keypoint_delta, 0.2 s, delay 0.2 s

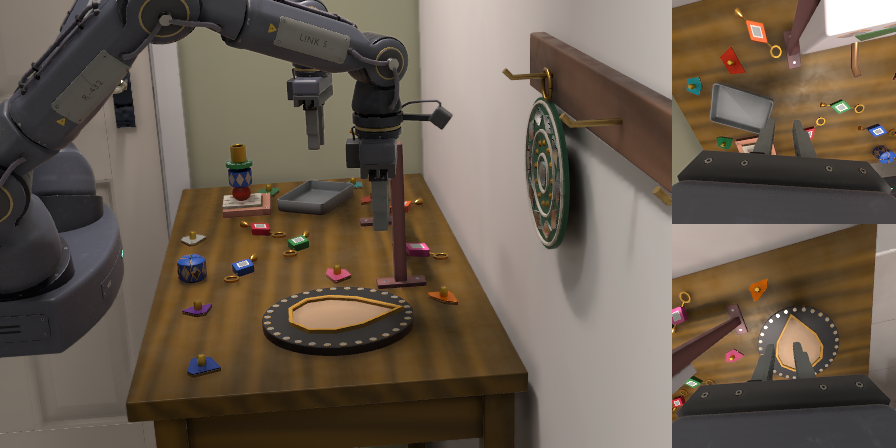R 39 457 1413, -1 100 0, -8 0 -100, 26. L -60 451 1869, 0 100 -1, -22 -1 -98, 25. Base. Camera 603, -2 31 95, 100 5 0

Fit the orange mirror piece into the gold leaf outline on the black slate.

R570558534505500500500500501 L563547567494500502505500499 B500500500
